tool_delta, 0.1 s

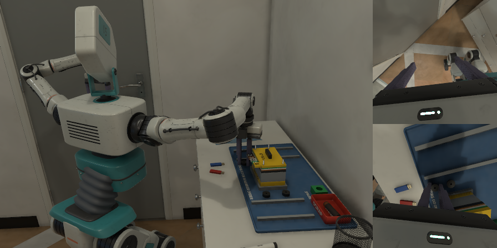R 198 590 1052, 0 100 0, 93 0 -38, 23. L -487 453 1522, 0 100 0, 86 0 -52, 128. Base. Camera 610, -2 37 93, 100 6 0

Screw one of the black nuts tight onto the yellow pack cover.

R500500497500500500494 L500500500 B500500500
